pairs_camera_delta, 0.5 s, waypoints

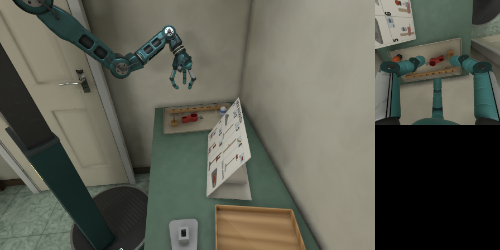R -19 -203 1025, 4 79 61, -81 -33 48, 54, tips 0 -36 152, 31 18 153, -31 18 153. Base. Camera 1517, -4 -79 -61

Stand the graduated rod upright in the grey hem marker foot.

position x=+0 y=+0 z=+1 rotation rx=-0.1 ry=+0.0 rz=+0.0 grip=+1 thumb thumb_x=+0 thumb_y=+0 thumb_z=+1 index index_x=+0 index_y=+0 index_z=+0 middle middle_x=+0 middle_y=+0 middle_z=+0 | base forward=+133 left=+7 turn_left=+6.4
